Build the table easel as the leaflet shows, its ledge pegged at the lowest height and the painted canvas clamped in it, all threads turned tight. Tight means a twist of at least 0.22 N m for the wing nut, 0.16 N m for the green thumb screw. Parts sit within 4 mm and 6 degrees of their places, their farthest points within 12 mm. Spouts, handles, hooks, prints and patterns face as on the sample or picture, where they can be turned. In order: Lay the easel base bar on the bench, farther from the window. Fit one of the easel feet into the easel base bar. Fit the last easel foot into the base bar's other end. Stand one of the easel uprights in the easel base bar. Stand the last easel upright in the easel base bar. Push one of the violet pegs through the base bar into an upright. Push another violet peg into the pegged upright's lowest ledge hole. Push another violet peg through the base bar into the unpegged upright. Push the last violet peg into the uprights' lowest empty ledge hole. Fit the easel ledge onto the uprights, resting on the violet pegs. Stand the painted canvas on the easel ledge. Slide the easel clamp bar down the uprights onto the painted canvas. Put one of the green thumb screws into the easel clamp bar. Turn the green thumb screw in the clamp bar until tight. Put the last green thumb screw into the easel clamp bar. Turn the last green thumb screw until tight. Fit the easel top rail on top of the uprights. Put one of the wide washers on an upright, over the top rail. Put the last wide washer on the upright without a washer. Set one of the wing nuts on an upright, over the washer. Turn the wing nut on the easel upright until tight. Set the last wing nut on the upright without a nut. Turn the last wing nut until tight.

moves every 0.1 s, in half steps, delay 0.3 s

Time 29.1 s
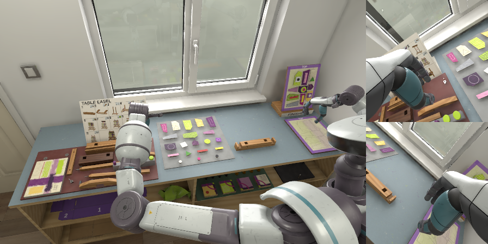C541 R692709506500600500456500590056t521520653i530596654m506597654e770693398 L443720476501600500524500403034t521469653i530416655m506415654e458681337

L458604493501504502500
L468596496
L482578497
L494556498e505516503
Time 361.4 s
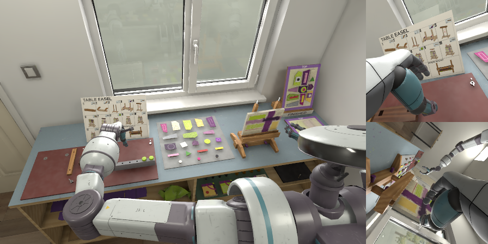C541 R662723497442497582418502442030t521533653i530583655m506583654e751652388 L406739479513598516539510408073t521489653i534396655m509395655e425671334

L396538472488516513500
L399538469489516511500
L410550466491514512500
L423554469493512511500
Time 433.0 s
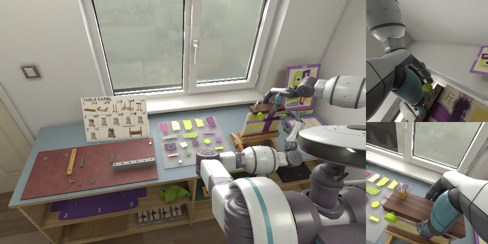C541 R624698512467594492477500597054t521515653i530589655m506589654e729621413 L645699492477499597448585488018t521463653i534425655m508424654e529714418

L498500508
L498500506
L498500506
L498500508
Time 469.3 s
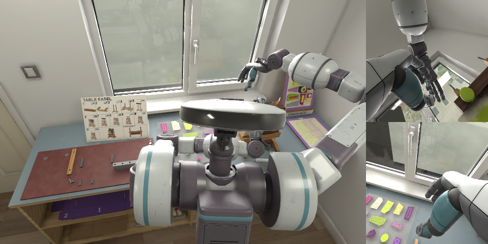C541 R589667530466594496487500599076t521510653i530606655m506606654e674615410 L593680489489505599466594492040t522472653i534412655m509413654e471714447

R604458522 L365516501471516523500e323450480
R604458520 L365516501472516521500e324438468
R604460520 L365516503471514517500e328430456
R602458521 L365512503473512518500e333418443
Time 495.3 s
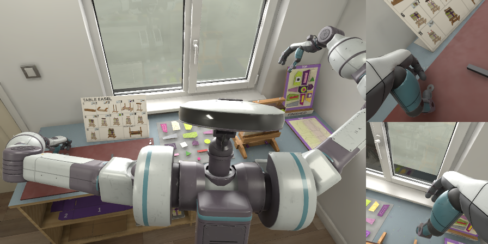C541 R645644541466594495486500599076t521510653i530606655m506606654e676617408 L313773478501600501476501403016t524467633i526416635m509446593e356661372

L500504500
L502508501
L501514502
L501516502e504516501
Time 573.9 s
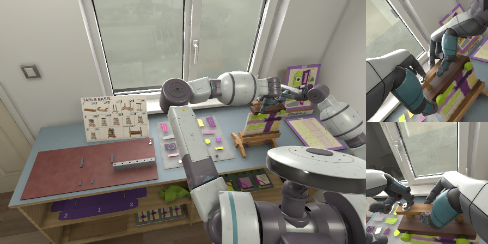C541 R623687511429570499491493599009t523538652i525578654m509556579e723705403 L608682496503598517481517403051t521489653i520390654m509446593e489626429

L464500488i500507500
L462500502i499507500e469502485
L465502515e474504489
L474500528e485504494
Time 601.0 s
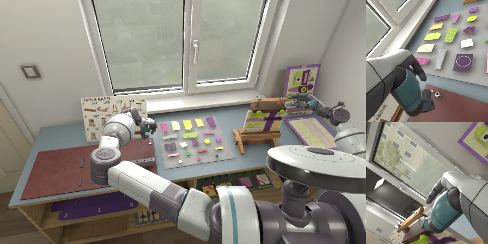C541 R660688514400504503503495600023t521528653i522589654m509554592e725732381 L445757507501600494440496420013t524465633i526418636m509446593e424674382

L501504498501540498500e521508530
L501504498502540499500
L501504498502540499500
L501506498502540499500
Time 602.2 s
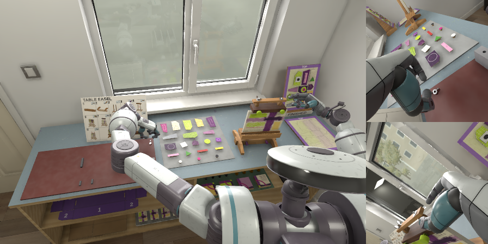C541 R660688515400504503503495600023t521528653i522589654m509554592e725732381 L445764506501600501400501492013t524465633i526418636m509446593e439684403

hold
hold
L500512500498498499500
L500526500
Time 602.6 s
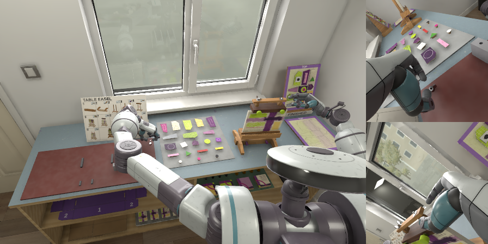C541 R660688515400504503503495600023t521528653i522589654m509554592e725732381 L445768506500600501400500493013t524465633i526418636m509446593e440686404

L501534498
L501530498
L500524500
L500520500
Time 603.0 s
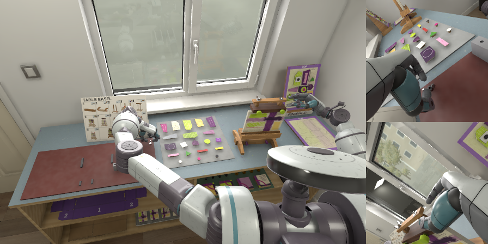C541 R660688515400504503503495600023t521528653i522589654m509554592e725732381 L445772506500600500400500492013t524465633i526418636m509446593e441688405

L500514500
hold
hold
Lt500498500i500503500
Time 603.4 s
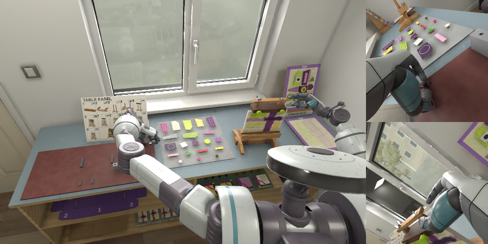C541 R660688514400504503503495600023t521528653i522589654m509554592e725732381 L445776506500600500400500492013t524465633i526419635m509446593e442691405

Lt500496500i500505500
hold
Lt500497500i500505500
Lt500498500i500505500
hold
Lt500497500i501505501
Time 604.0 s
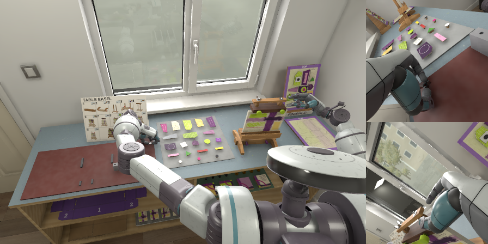C541 R660688514400504503503495600023t521528653i522589654m509554592e725732381 L445776506500600500400500492008t524462633i526423635m509446593e442691405

Lt500501500i500500501
Lt500499499i500501499m500500499
Lt500497498i500503498m500501496
Lt501496498
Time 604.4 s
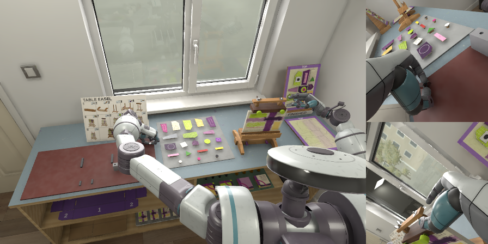C541 R660688514400504503503495600023t521528653i522589654m509554592e725732381 L445776506500600500400500492004t524460634i527427635m509446593e442690405

Lt501495498i501504498m500500496
Lt500497499i500502499m500500496
Lt500498500i500502500m500500496
Lm500500497
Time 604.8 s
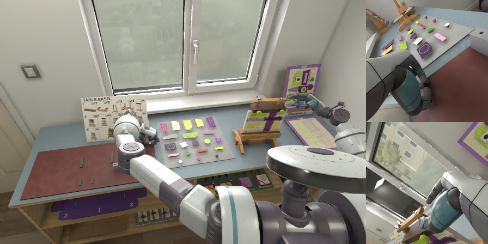C541 R660688515400504503503495600023t521528653i522589654m509554592e725732381 L445777506500600500400500492002t524460633i527428635m509446590e442691405

L500494500m500499498
L500486500m500499500
L500478500e494482498
L500474500
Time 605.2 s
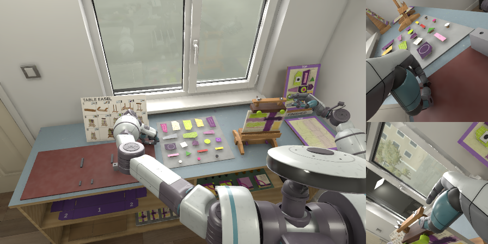C541 R660688514400504503503495600023t521528653i522589654m509554592e725732381 L445776506500600500400500492002t524460633i527428635m509446585e442690405

L500472500
L500476500500498500500
L500484500
L500494500
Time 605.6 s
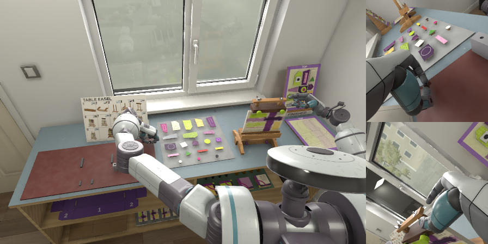C541 R660688514400504503503495600023t521528653i522589654m509554592e725732381 L445772506500600500400500492003t524460634i527428636m509445585e440687404

hold
hold
hold
R489500501 L518488503500494500500
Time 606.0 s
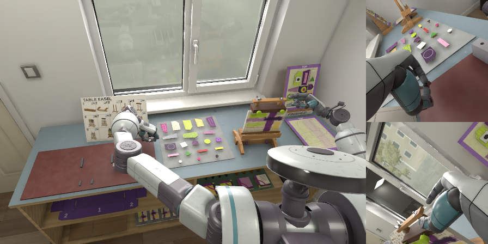C541 R660688514400504503503495600023t521528653i522589654m509554592e725732381 L445769506500600500400500491003t524460634i527428636m509445585e440686404

R479500503498500499500 L538476504498488499500
R470500502 L562462508498480501500
R470500504 L578452509496474501500e477462477
R467502506498500499500 L592442510496468501500
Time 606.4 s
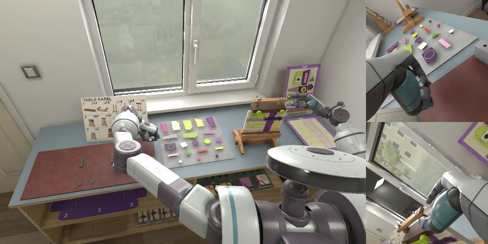C541 R657688515400504503503495600023t521528653i522589654m509554592e725732382 L449767506500600500401500487003t524460634i527428636m509445585e438685402

R467502506 L594438511496466501500
R472500505498502499500 L597438509495468503500t501497498i501503498m500500499
R476500504 L595436509498468501500m500500498e492458492
R487502501t500504500i500496500 L595436509498468501500t501496498m500500497e497450495
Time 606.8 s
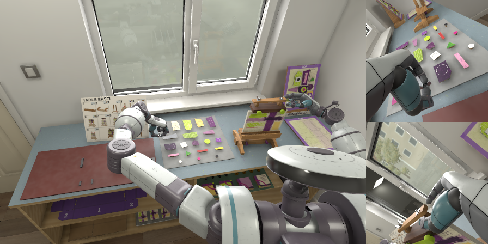C541 R651688516400504503503497600023t521528653i522589654m509554592e723732384 L466756508499600496406497467003t524460634i527428636m509445585e434677397

L593434508498468501500i500504498m500500497
R500500500 L595434507497470503500m500499497
Rt500503500i501496500 L594434506497470503500t500496499m500499497
L593434508499468502500e517448513
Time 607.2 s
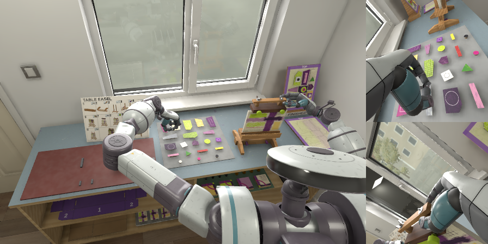C541 R648688516400504504503497600021t522529653i522587655m509554592e723732385 L483745510498600493414494449002t525459633i527429635m509445583e433670396

Rt500502500i501496500 L591436508499468502500e522440518
Rt500503500i500496500 L594434506499470504500
L594432504497470503500
Rt500503500i500496500 L594434504499468504500e538438527
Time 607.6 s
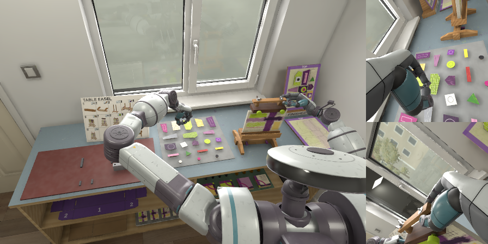C541 R648688517400504504503497600015t522533653i523582655m509554592e723732385 L503731511497600491428492431003t524459633i527429635m509444579e435661398

Rt499503500i500496500 L592434506499468504500e546436531
R500502500t499499500i500499500 L592434504499470504500e551436532
R500504500t501511497i502488496m500500498 L594434504499470504500e558434532
Rt502524492i504476491m500499496 L594436504501468504500e566428532
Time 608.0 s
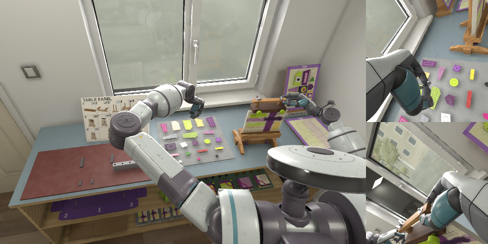C541 R648688517400504504504497600012t522535653i523579655m509555592e723732385 L522717512496599489445489417003t524459633i527429635m509444579e442648404

Rt504533488i506469487 L594436504501468504500
Rt503532488m500500496 L596438503501468504500e571450536
Rt503532488i506469487m500500496 L596440503501468504500e574466540
Rm500500496 L596440505500468506500e583458537
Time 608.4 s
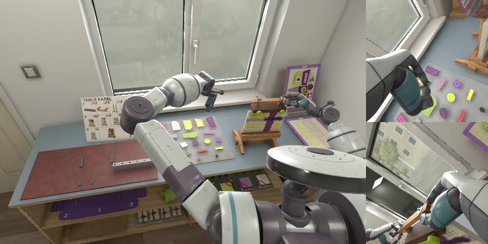C541 R647688516400504504503497600009t522537652i524577654m509554590e723732385 L541704513496599487465487407003t524459633i527429635m509444579e454634410

Rm500500496 L598440505502468507500e595448534
L601442502503468505500e602444529
Rm500500496 L601444500503468505500e601462531
L601446502503466505500e602480536
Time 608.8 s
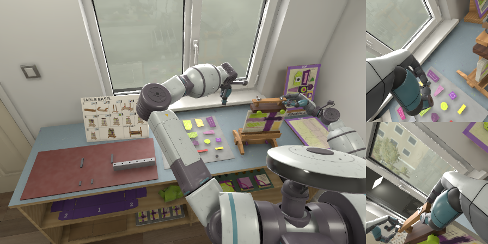C541 R647689517400504503503497600008t522537652i524577654m509554585e723732385 L561691514496599487488486402003t524459633i527429635m509444579e470625418

Rm500500497 L602452505503466505500e612478532
Rm500501498 L604456505503466505500e622468522
L607458502505464505500e632470517
L608464498505464505500e628498524
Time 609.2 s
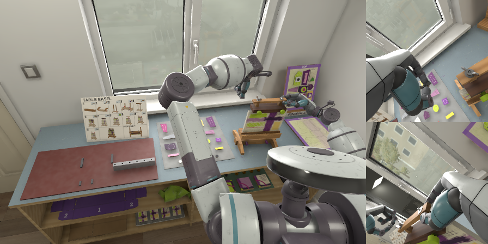C541 R647688516400504503503497600008t522537652i524577654m509554581e723732385 L582680514496599487513488402003t524459633i527429635m509444579e490617425

L610470500505462503500e631508521
L609482502505462503500
L611488503507462504500
L612500501509462505500e644540510
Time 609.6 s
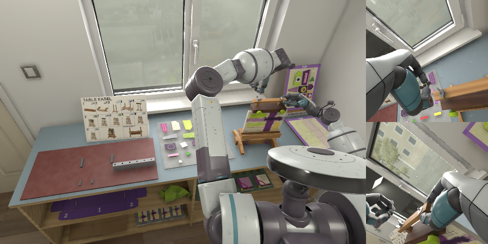C541 R648688516400504503503497600008t522537652i524577654m509555579e723732385 L604671514496599489538491408003t524459633i527429635m509444579e516613429

L608512500509464505500e637570516
L597534501508466502500e624586515
L580548503508470502500e611578505
L551554501506482502500e568550500
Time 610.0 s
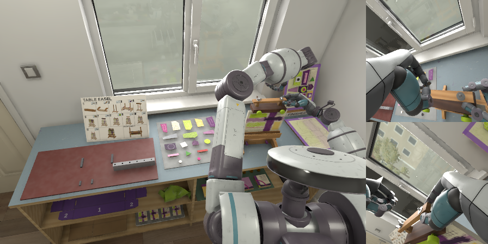C541 R648688516400504503503497600008t522537652i524577654m509555579e723732385 L627669514497600493562496422003t524459633i527429635m509444579e545617432

L523544500504492501500
L502526501
Lt501497500i501503499
Lt501498499i501502499m500501502
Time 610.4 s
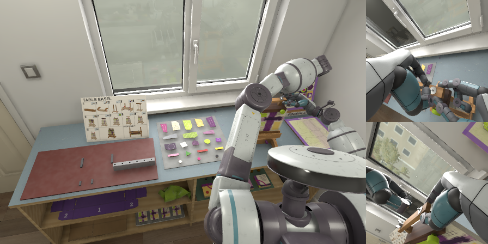C541 R648689517400504503503497600008t522537652i524577654m509555579e723732385 L641678515497600496575500434003t524459633i527429635m509444579e567632433

Lt501498499m500501504
Li500502499m500501504
L500502500m500500503
L500504500501502498500
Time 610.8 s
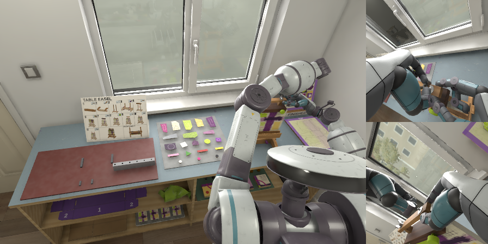C541 R647689516400504504503497600008t522537652i524577654m509555579e723732385 L641681515497600497575500434003t525460634i528429635m509445580e568633434

L500506500
L500508500e494516509
L502508501e498520508
L502510501m500500501e498520508
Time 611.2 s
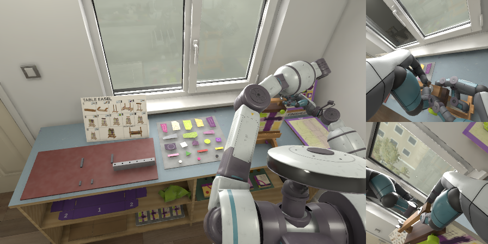C541 R648689516400504504503497600008t522537652i524577654m509555579e723732385 L641681515498600497575500433003t525460633i527429635m509445584e567633434

L500506500
L500508500
hold
hold
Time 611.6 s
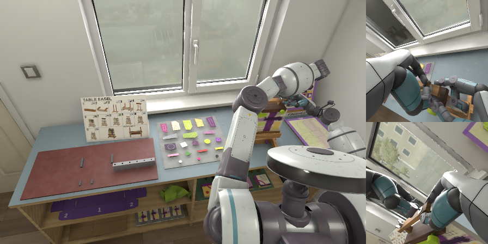C541 R647689516400504504503497600008t522537652i524577654m509555579e723732385 L641683515498600497575500433003t525460633i527429635m509445584e566636435

hold
L500500500500502500500
L500500500500504500500
L500500500500504500500
L500502500500504500500
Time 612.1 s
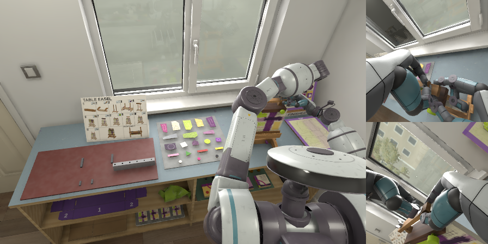C541 R647689516400504504503497600008t522537652i524577654m509555579e723732385 L641684515498600497574500433003t525460633i527429635m509445585e565637436

L500502500500504500500
L500502500500506500500
hold
L500500500500504500500t500498500
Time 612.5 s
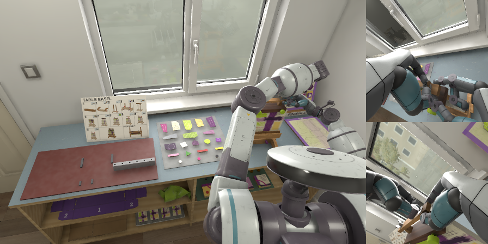C541 R647689516400504504503497600008t522537652i524577654m509555579e723732385 L641684514498600497572500431003t525460633i527429635m509445585e564637436

Lt500499500i500501500
L500500500500502500500t500501500i500499500
hold
Lt500501500i500499500
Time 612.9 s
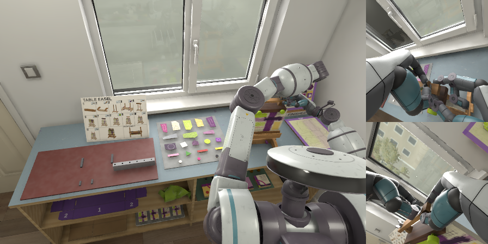C541 R647689516400504504503497600008t522537652i524577654m509555579e723732385 L641684515498600497570500429003t525460633i527428635m509445585e563637437

Lt500502500i500499500
Lt500504500i500496500
Lt500506500i499492500m500500502
Lt500506501i499491500m500501505
Rt504531488m500501499 Lt500503500m500501506
Lt499501500m500500505
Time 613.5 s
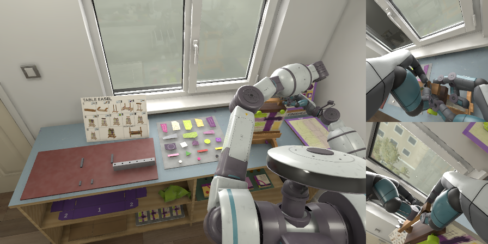C541 R647689516400504504503497600008t522537652i524577654m509555579e723732385 L641684514498600497570500428006t525462633i527426635m509445585e563636437

Lm500500503
L500498500t499501500i499498500
L500486500t500504500i499495500m500500501
L500472500t500508501i499492499
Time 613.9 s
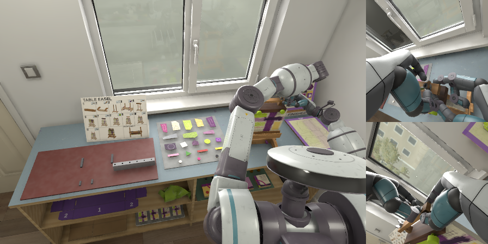C541 R647689516400504504503497600009t522537652i524577654m509556579e723732385 L641684514498600497570500428015t525467634i526417635m509446591e563636437

L502464501t499510503i498490503
L502466499t497511509i498492507
L501480498t496511513i497489514
Lt499509515i498489516
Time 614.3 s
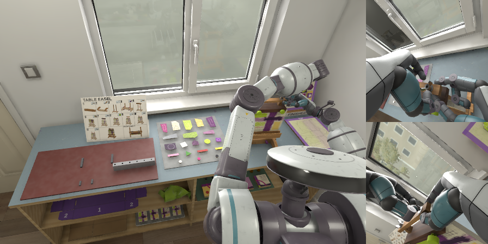C541 R647689517400504504503497600009t522538652i524577654m509556578e723732385 L641681515498600497570500428021t524471634i525413635m509446592e563635436

Lt502506510
hold
Li500500501
Lt500502501
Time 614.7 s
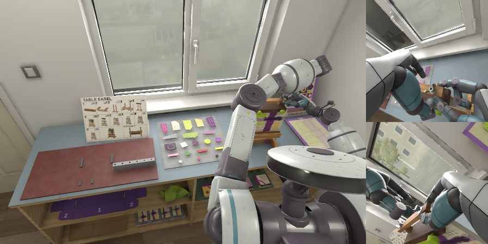C541 R647689516400504504503497600009t522538652i524577654m509556578e723732385 L641676514498600497570500428043t521485647i522398650m509446592e564634435

hold
L500500500500506500500t498502500
L499498498502512501500
L497498497502516501500e468486502
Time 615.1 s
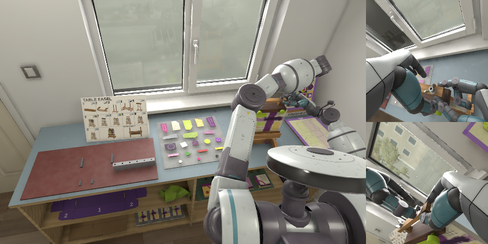C541 R647689516400504504503497600009t522538652i524577654m509556578e723732385 L641677514498600497570500428047t523487653i522395655m509446592e564634435

L495500495502518499500
L495500495502518499500
L497500495504518499500
L497498495504518501500
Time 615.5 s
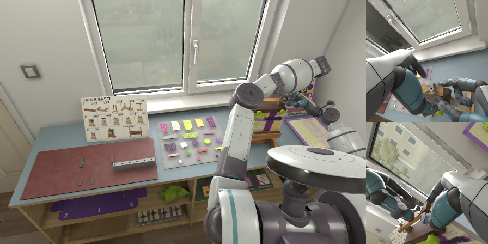C541 R647689517400504504503497600009t522538652i524577654m509556578e723732385 L641676514497600498564501424049t522489653i521395655m509446592e560632436

L497500495502520501500
L495500495502518501500
L495500495502518499500
L497500495502518499500
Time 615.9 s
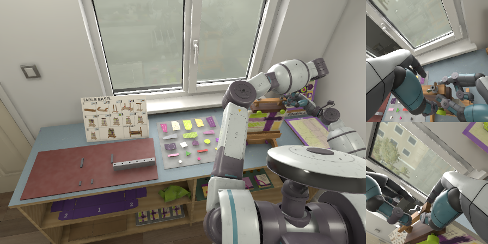C541 R647689516400504504503497600009t522538652i524577654m509556578e723732385 L640676513497600502554503416049t521489653i521395655m509446592e553631437

L497500497502520499500
L497500495504518499500e467494501
L495498495504518501500
L495498495502518501500
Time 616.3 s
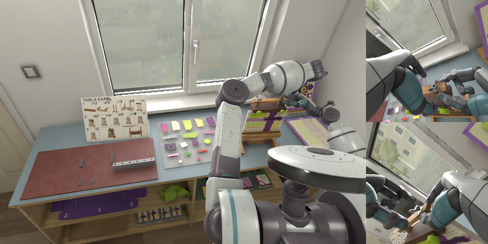C541 R647689516400504504503497600009t522538652i524577654m509556578e723732385 L639676512497600504542505409049t521489653i521395655m509446592e546630438

L495500497502518499500
L497500497502520499500
L495500497502520499500
L497500495502518501500
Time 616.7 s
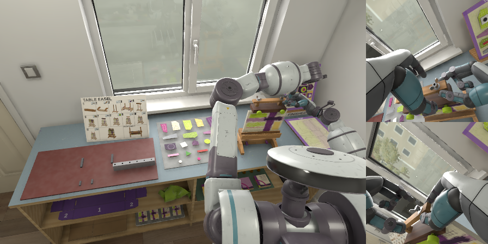C541 R647689516400504504503497600009t522538652i524577654m509556578e723732385 L638676511498600507528507404049t521489653i521395655m509446592e538629438

L497500495502518499500e471494499
L497498495504518499500
L495498495504518499500
L495500495502518501500
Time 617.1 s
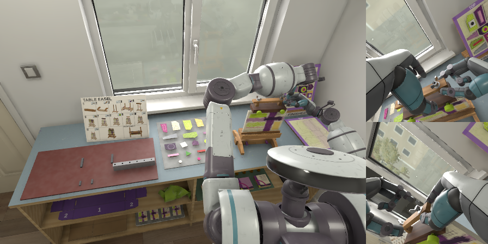C541 R647689516400504504503497600009t522538652i524577654m509556578e723732385 L638676511499600509516509402049t521489653i521395655m509446592e533630439

L495500497502518501500
L495500497502518499500
L497500495502520499500
L497500495502520499500
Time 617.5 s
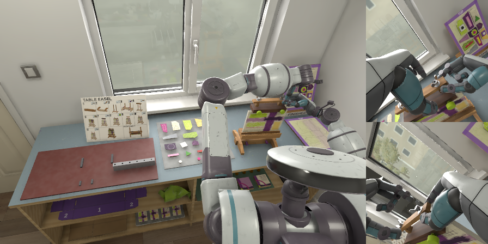C541 R647689516400504504503497600009t522538652i524577654m509556578e723732385 L637676509500599512502512401049t521489653i521395655m509446592e526630439

L495498497502518501500
L495500497504518501500
L495498497504518499500
L495500495502518499500
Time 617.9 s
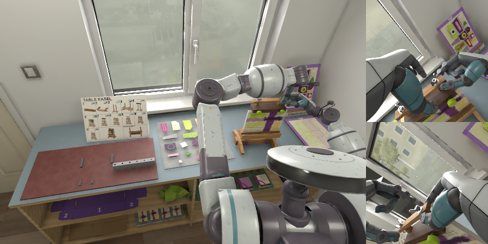C541 R647689516400504504503497600009t522538652i524577654m509556578e723732385 L636675509502599513489514401049t521489653i521395655m509446592e521631439

L497500495502518499500
L497500497502518501500e478504498
L499502498502514501500
L499510498500508500500
